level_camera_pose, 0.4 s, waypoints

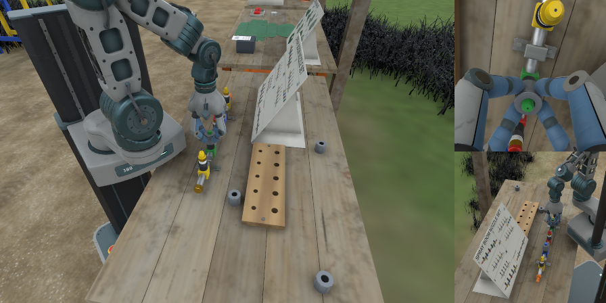R -65 490 656, 0 100 -1, -74 0 67, 27, tips 0 -25 156, 21 0 156, 0 22 157, -25 0 156. Base. Camera 588, -1 65 76, 100 2 0
R484623414500600499426500567027t500500500i500500500m500500500r500500500 B500500500

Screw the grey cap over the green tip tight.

R484622414500600500507500600013t500511495i481500490m500478488r520500491
